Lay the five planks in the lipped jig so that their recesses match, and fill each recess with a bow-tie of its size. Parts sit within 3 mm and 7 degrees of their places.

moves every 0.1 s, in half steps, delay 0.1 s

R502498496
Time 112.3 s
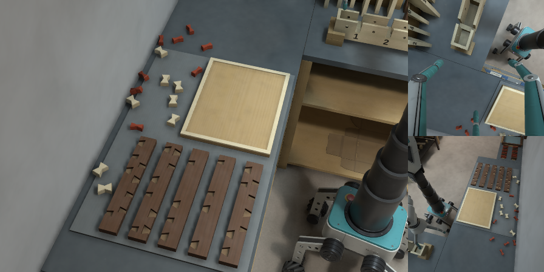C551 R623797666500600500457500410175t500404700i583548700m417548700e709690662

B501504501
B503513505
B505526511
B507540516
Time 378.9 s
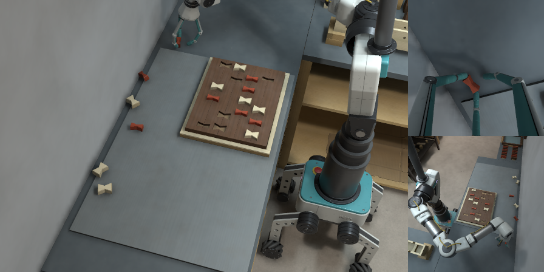C551 R486860669482598505534511407049t500468700i524514699m471518700e589790689

Rt500494500i506504500m496502500
Rt500496500i507504500m497501500
Rm499500500
hold
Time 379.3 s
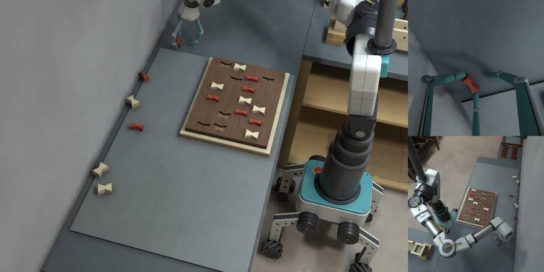C551 R486860669482598505534511407060t500463700i530518699m468519700e589790689

Ri502501501
Ri502501501
Ri503501501
Ri503502501
R502496498
R502488498
R502480498
R500470498
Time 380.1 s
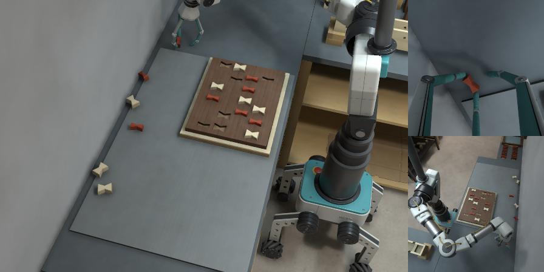C551 R486860669483598505534511407062t500463700i533519700m468519700e589790689

R502464496i499499500
R502468496
R502478496
hold
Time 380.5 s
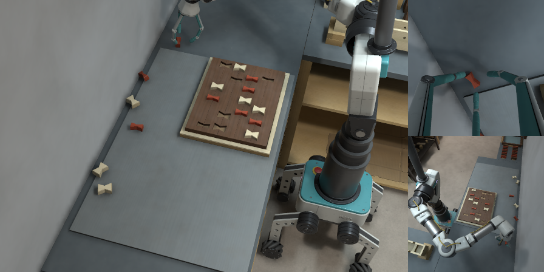C551 R486854668482598505534511407061t500463700i533519700m468519700e589787689

Ri499500499
hold
R502496498
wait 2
R502494498
R502492498500498498500t500503500i498499500m503498500
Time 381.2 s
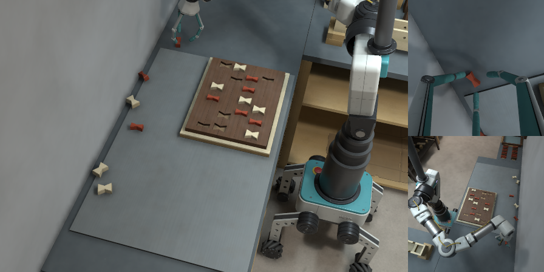C551 R486854668482598505534511407061t500463700i532519699m468519700e588787689

R500488498502494498500t500509500i493496500m508495500
R498486496502486496500t500512500i490494500m511493500
R494488494504470492500t500512500i490494500m511494500
R488490490504454486500t500505500i496497500m505497500
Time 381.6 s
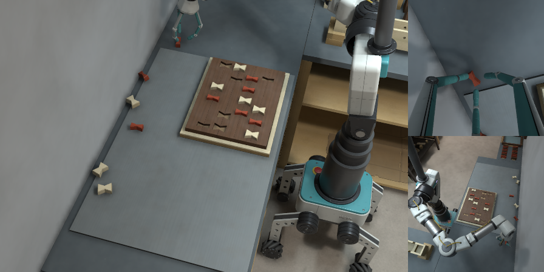C551 R486853668484599505539511409040t500474700i523514699m477513700e588787688

R482496488504436480500t500503500i496498500m503498500e449486451
R480498488502428478500t500504499i495497499m506497498
R482498488500430480500t500501500i499499500m501499500
R486498490498440484500i500500501
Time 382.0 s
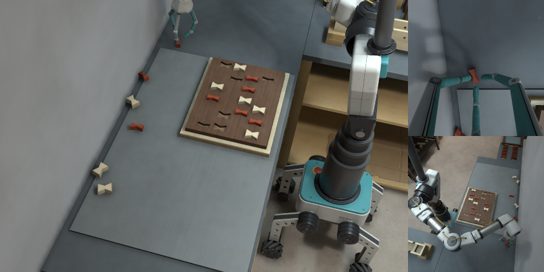C551 R483852667494600502570505429026t500481699i517510699m484509699e581784681

R492500492500460490500i501501501
R496504496500478494500m499501500
R500504498500490498500
hold
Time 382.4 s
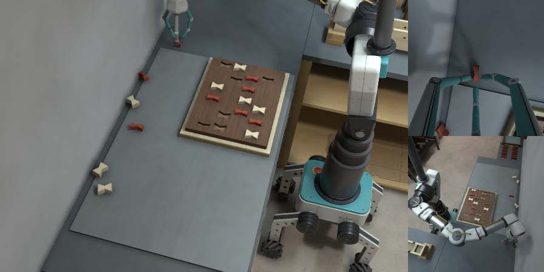C551 R482853666500600500585500448029t500479700i518511700m482510700e575784674

hold
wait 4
R504498496
R504500496502500500500
R504508496
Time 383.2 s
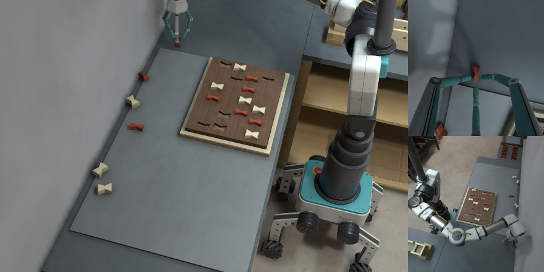C551 R482853666500600500586500448029t500479700i518511700m482510700e574784674

R502518496
R502526496
R502528498t500503500i497498500m503498500
R502522498t500505500i495497500m505497500
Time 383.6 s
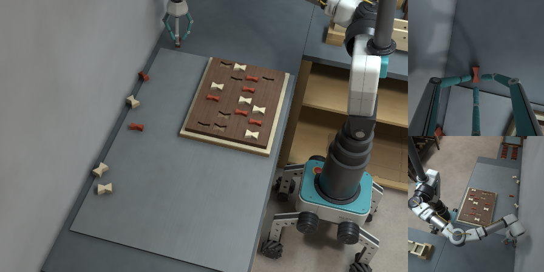C551 R482856666501600501586500449029t500479700i518511700m482510700e574786674

R502516498t500505500i495497500
Rt500505500i495497500m505497500
Rt500505500i495497500m505497500
Rt500505500i495497500m505497500
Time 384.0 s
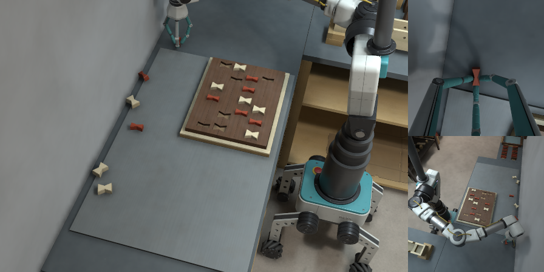C551 R482860666501600501586500448015t500486700i512507700m488507700e574788674

Rt500502499i496498498m503498498
Rt500506497i491495496m508495496
Rt500510496i487492494m513492494
R504490498t500511496i486491494m514492494
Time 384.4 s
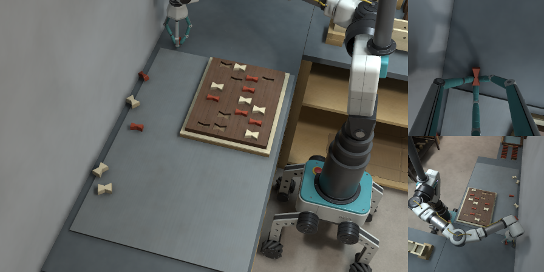C551 R482860666501600501586500448012t500487699i511507700m489506699e574788674

R504482498
R502460498
R502438496m513493495e496470492
R504420492500504502500e498460496
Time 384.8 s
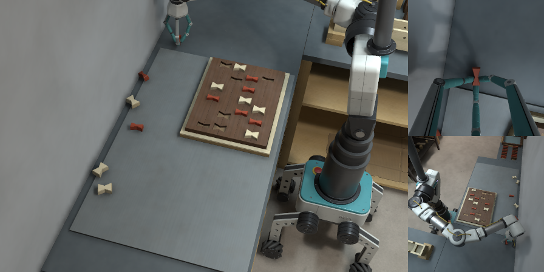C551 R482856666500600501586500448011t500488699i510506699m490506699e575787674

R510414488500508500500
R525428473500522500500
R541448455500538500500
R563472433500558500500
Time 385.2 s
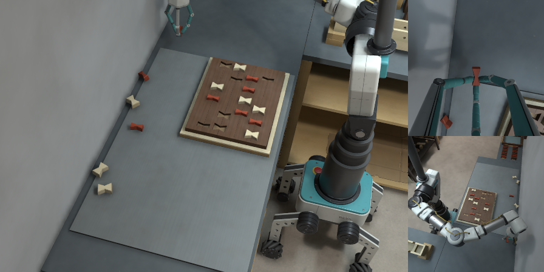C551 R484843663500600500581500442011t500488699i510506699m490506699e575780675

R578486418500574500500e539496543
R588496404500584500500e537498539
R592498400500588500500e533498533
R594498398498590498500e527500525
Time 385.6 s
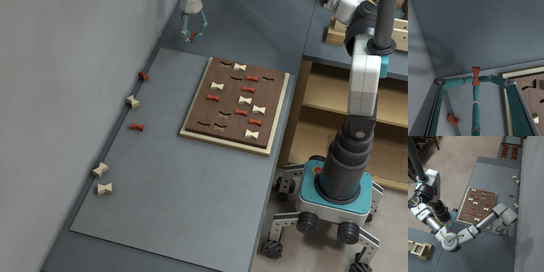C551 R497841649499600501550501413011t500488699i510506699m490506699e582778682

R594498398498590498500e524498522
R594500400498592498500e518496516
R592500398498590500500e512492510
R592500398498590500500e506496506
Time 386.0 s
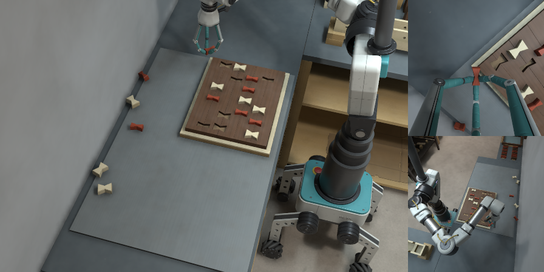C551 R513841632499600501498501400011t500488699i510506699m490506699e586777686

R592498400498590498500e500492500
R588498404498586498500
R580500412498580498500
R563508431498562498500
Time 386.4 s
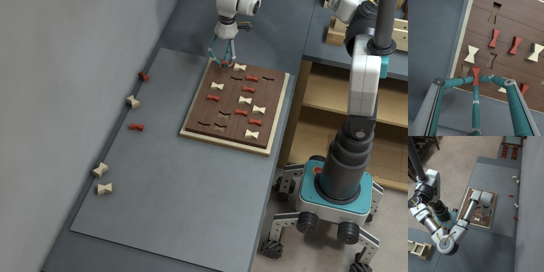C551 R529841615499600501448500414011t500488699i510506699m490506699e587775686

R545514451498544498500
R525522473498524498500
R512524488500512500500
R504520496500504500500i486490494
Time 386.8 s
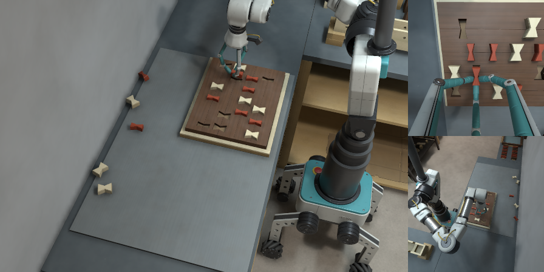C551 R536844607500600500428500430011t500488699i510506699m490506699e585775685

R502512498
hold
hold
hold
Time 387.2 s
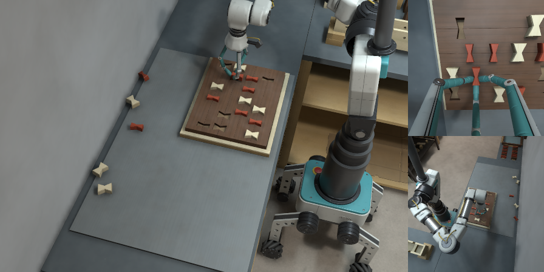C551 R537847607500600500428500431011t500488699i510506699m490506699e585777685

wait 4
R498498498
R496500498500500498500
R496504498
R498510498
R500510498
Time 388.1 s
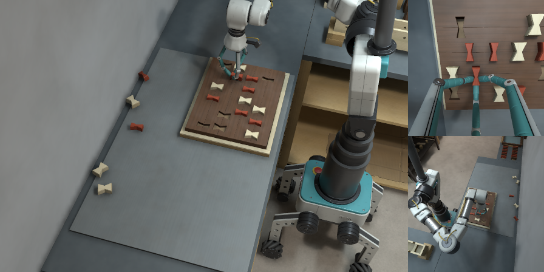C551 R536847607501600500428501431011t500488699i510506699m490506699e584777685

R502508498
R502504498
hold
hold
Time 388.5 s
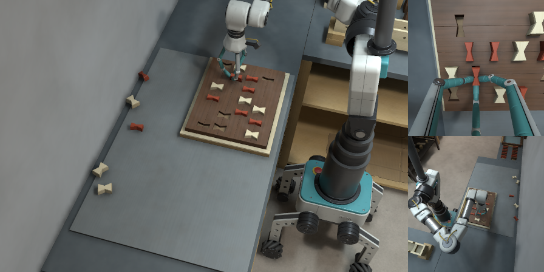C551 R536849607501600500428501431011t500488699i510506699m490506699e584778685

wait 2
Rt500508498i490492496m509495497
Rt500503499i496497499m503498499
Rt500499500i501500500m499500500
Rt500499500i501501500m499501500
Rt500498500i502501500m499501500
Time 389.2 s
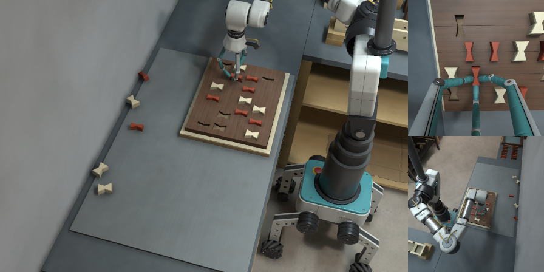C551 R536849607501600500428500431013t500487699i511506700m489506699e584778685

Rt500498500i502501500m498501500
Rt500496500i504502500m496502500
Rm496502500
hold
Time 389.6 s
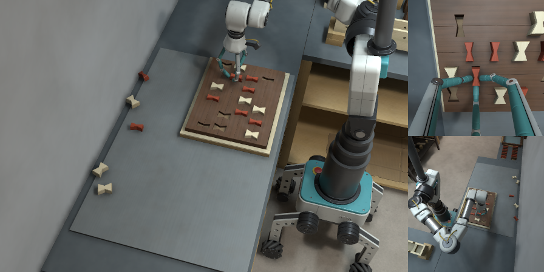C551 R536849607501600500428501431021t500483699i515509700m486508699e584779685

Rt500499500
hold
R502494498t500499500
R502488498
R504476498500496500500
R506470498500486500500
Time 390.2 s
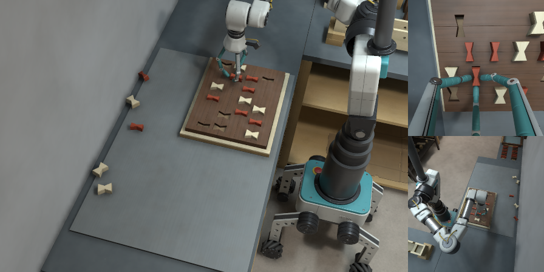C551 R536849607501600500428501431025t500481699i516509700m484509699e584778685

R514474500500452502500e512488510
R524484504500422502500e516496514
R526494503500418502500e516500514
R520502502500436500500e510510510
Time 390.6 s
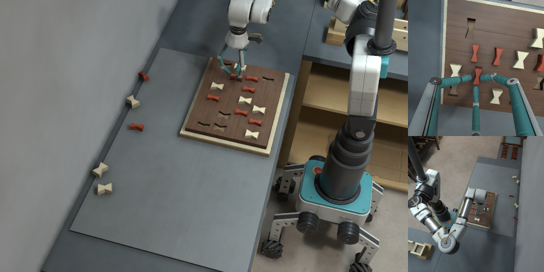C551 R538844608500600500451500413025t500481699i516509700m484509699e587776686

R510514500500464500500
R504526500
R504538500i501500500
R502548500m498502501
